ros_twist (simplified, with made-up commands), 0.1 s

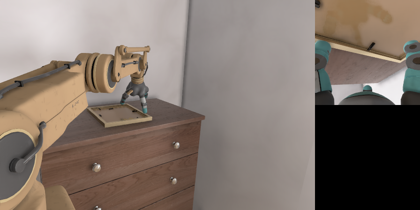R 633 633 67, 21 30 -93, 3 95 31, 133, tips 0 -77 120, 67 38 121, -66 38 120. Camera 72 -307 340, 57 78 -25, 81 -58 5

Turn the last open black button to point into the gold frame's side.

twist: {linear: {x: -0.058, y: 0.005, z: 0.058}, angular: {x: 0.07, y: 0.12, z: -0.36}}
gripper: {position: 0.114}
thumb: {thumb_x: 0.000, thumb_y: 0.036, thumb_z: 0.004}
index: {index_x: -0.031, index_y: -0.012, index_z: -0.005}
middle: {middle_x: 0.027, middle_y: -0.015, middle_z: -0.006}
